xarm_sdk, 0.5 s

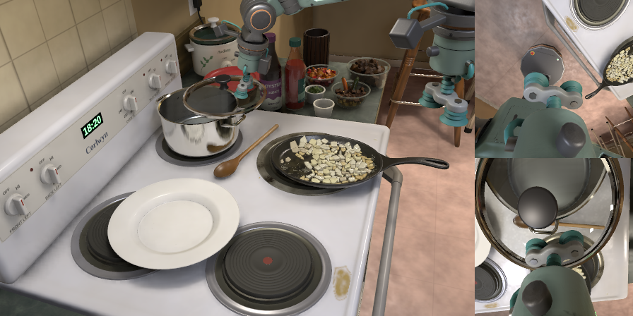R 607 -543 1089, 19 -12 -98, -50 -86 0, 0. L 458 -30 1278, 0 0 -100, 0 -100 0, 40. Camera 807 414 1583, -14 -80 -58, -97 22 -7
right.set_servo_cartesian([606.7, -542.9, 1088.9, 179.8, -12.8, -30.2])
right.set_gripper_position(0)
left.set_servo_cartesian([457.6, -30.5, 1278.5, -180.0, 0.1, 0.0])
left.set_gripper_position(850)

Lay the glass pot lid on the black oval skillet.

right.set_servo_cartesian([512.5, -468.2, 1086.0, 179.3, -13.3, -30.4])
left.set_servo_cartesian([457.5, -30.8, 1278.5, -180.0, 0.0, 0.0])
